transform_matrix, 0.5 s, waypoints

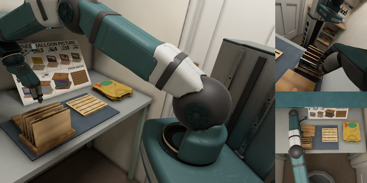R 436 -389 167, -15 -16 -98, -50 87 -6, 3, tips 15 34 125, 16 60 126, 6 44 69. Base. Camera 305 258 534, -33 -83 -44, -94 30 15
matrix: -0.855 -0.496 -0.151 0.436 -0.474 0.866 -0.159 -0.389 0.210 -0.065 -0.976 0.167; gripper: 0.003; thumb: 0.015 0.034 0.125; index: 0.016 0.060 0.126; middle: 0.006 0.044 0.069
base: 0.000 0.000 0.000

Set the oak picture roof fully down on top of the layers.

matrix: -0.959 -0.073 -0.273 0.449 0.039 0.923 -0.383 -0.411 0.280 -0.378 -0.882 0.187; gripper: 0.004; thumb: 0.015 0.033 0.125; middle: 0.007 0.044 0.073
